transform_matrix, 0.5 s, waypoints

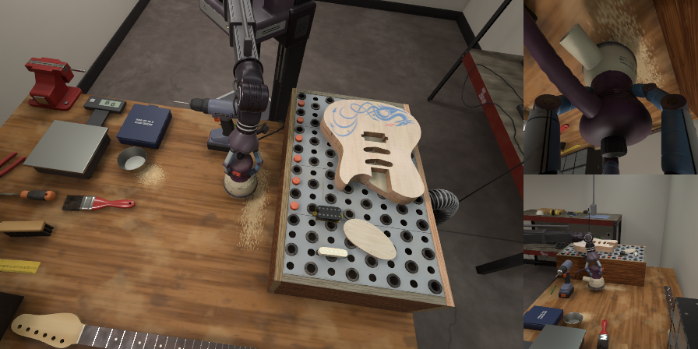R 481 655 138, 26 12 -96, 36 91 20, 59, tips 0 -36 146, 37 20 147, -29 18 146. Camera 748 1033 855, -37 -37 -85, -79 61 7
matrix: -0.898 0.359 0.256 0.481 0.397 0.910 0.115 0.655 -0.191 0.205 -0.960 0.138; gripper: 0.059; thumb: 0.000 -0.036 0.146; index: 0.037 0.020 0.147; middle: -0.029 0.018 0.146

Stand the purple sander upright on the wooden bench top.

matrix: -0.896 0.358 0.262 0.480 0.399 0.908 0.125 0.655 -0.193 0.217 -0.957 0.102; gripper: 0.044; thumb: 0.001 -0.017 0.140; index: -0.002 0.003 0.129; middle: 0.000 0.011 0.135
